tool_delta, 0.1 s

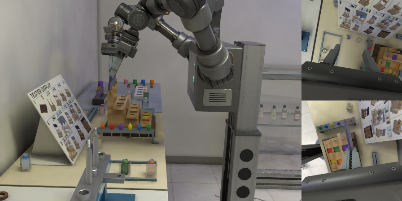R -173 237 1551, -5 94 -35, -100 -4 2, 3. L -132 196 1240, -42 91 0, 1 0 100, 62. Base. Camera 529, 1 24 97, 100 -2 0

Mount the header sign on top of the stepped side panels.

R499498505496500499497 L500500500500500500500 B500500500
